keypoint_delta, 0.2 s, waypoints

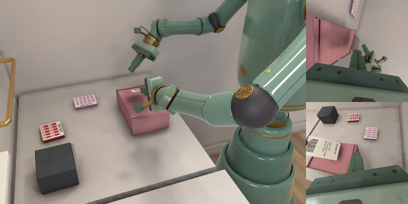R -85 568 1054, -58 65 -49, -66 -1 75, 0. L -31 554 870, -43 36 83, -16 -93 33, 0. Base. Camera 712, 0 57 82, 100 0 0

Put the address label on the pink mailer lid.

R500500500 L500501507520504508519504507 B500500500
